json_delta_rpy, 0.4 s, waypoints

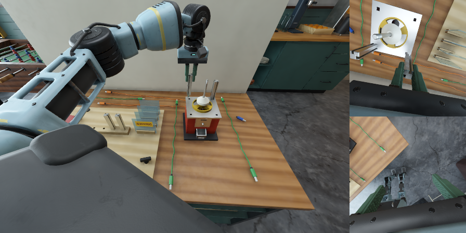R 379 -281 405, -1 1 -100, 0 -100 -1, 110. L 622 256 242, 0 0 -100, -54 84 0, 18. Base. Head 32 45. Camera 156 43 518, 60 37 -71, 53 -85 0

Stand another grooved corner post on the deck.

{"right": {"position": {"x": -0.4, "y": 0.4, "z": 0.2}}, "left": {"position": {"x": 4.4, "y": -3.1, "z": -3.0}, "rotation": {"roll": -0.2, "pitch": 0.4, "yaw": -0.8}, "grip": 0.00}, "base": {"forward": 0.1, "left": 0.0, "turn_left": 0.0}}
